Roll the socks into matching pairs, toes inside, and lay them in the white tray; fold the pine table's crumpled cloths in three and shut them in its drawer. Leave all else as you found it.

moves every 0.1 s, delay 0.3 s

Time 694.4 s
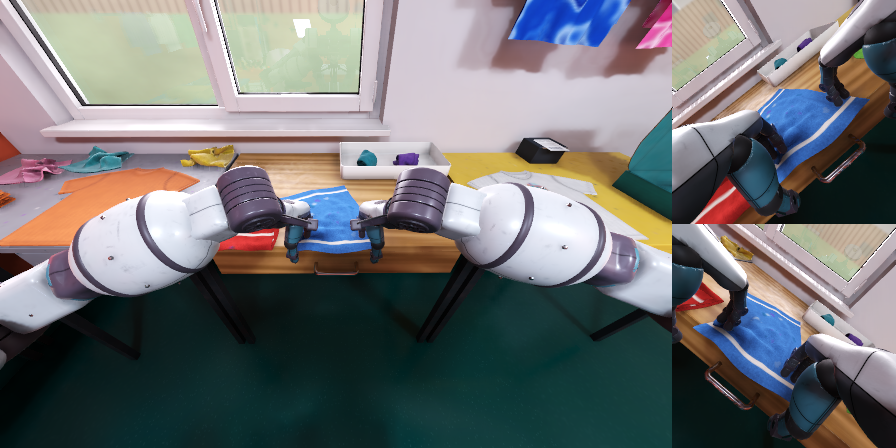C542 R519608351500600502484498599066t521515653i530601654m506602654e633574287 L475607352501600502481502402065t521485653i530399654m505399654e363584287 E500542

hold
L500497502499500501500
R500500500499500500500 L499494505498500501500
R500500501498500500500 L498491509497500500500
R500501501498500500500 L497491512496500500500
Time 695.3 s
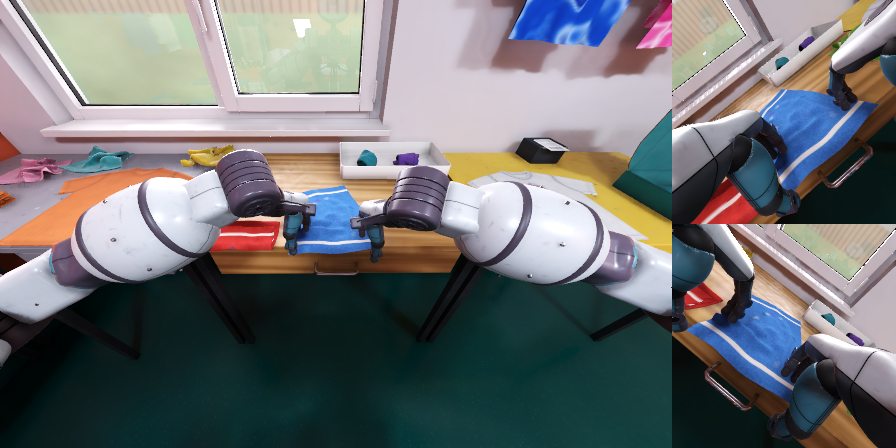C542 R519608351500600500484500599066t521515653i530601654m506601654e632574287 L474603356499600496482496402065t521485653i530399654m505399654e366581291 E500542

R499502500498500500500 L496506515498500500500
R500502500498500500500 L498508510
R500501501498500500500 L499509505
L499509502
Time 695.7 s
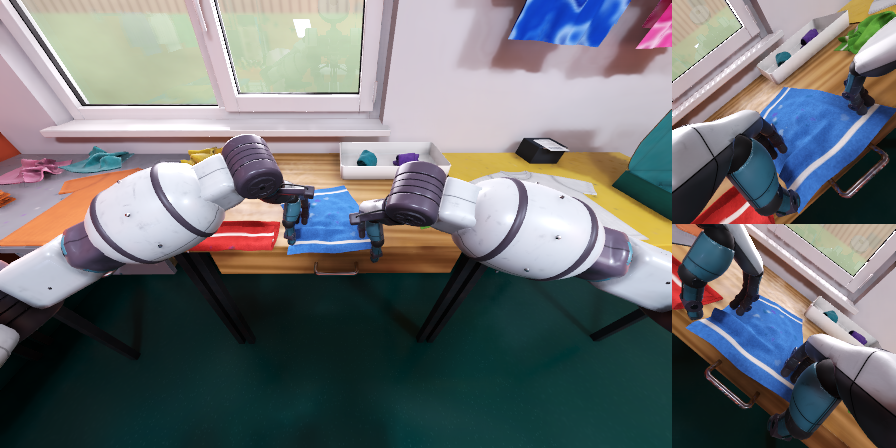C542 R519608351501600496484504599066t521515653i530601654m506601654e631573289 L472604364498600492482492402065t521485653i530399654m505399654e367580293 E500542

hold
L500502500
hold
hold
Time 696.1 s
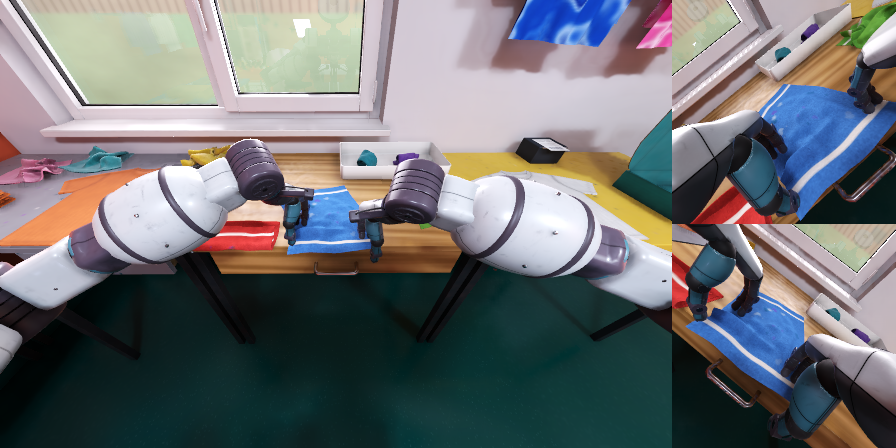C542 R519609352501600494484506598066t521515653i530601654m506601654e631573289 L472607365498600492482492402065t521485653i530399654m505399654e367581293 E500542

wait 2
R500501500
L500501500
hold
L500502500
R500501500
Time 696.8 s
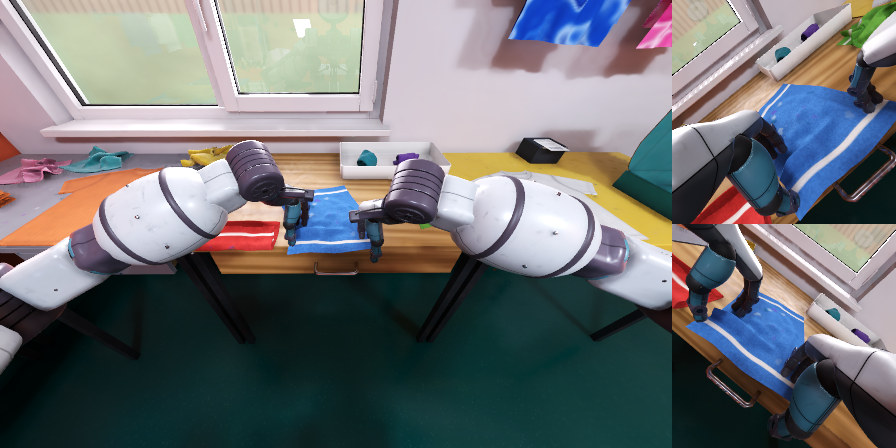C542 R519609352501600494484506598066t521515653i530601654m506601654e631573289 L472607365498600492482492402065t521485653i530399654m505399654e367581293 E500542

L500502500
hold
hold
hold
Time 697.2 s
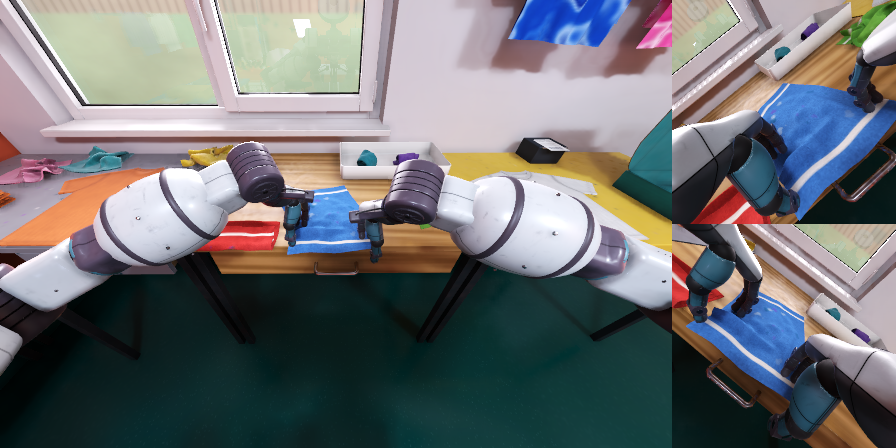C542 R519609352501600494484506598066t521515653i530601654m506601654e631574289 L472608365498600492482492402065t521485653i530399654m505399654e367581293 E500542

R500500499 L500500501
L501500503
R500501498 L501501506
R501501497 L502502509
R501501496 L502502511501500500500
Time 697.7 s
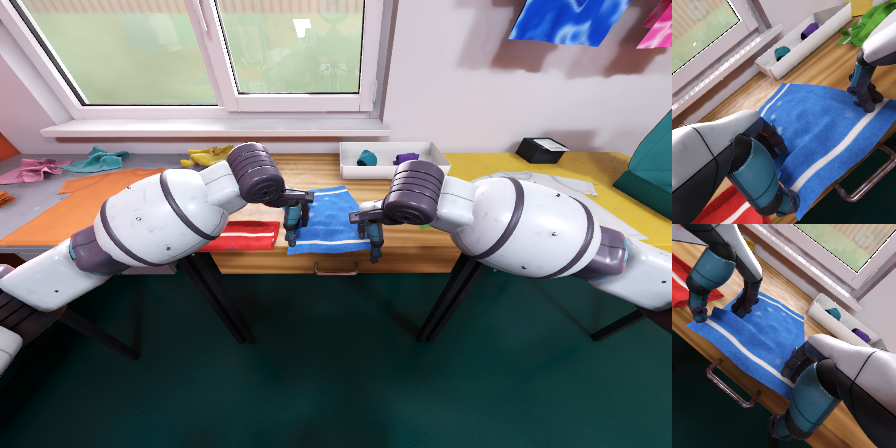C542 R519609351501600494484506598066t521515653i530601654m506601654e631574289 L472608366498600492482492402065t521485653i530399654m505399654e368581293 E500542

R501501496 L503502513m500499500
R500501497 L502502513i500499500
R500501497500500499500 L502502512
R500502497m500501500 L502502510i500498500
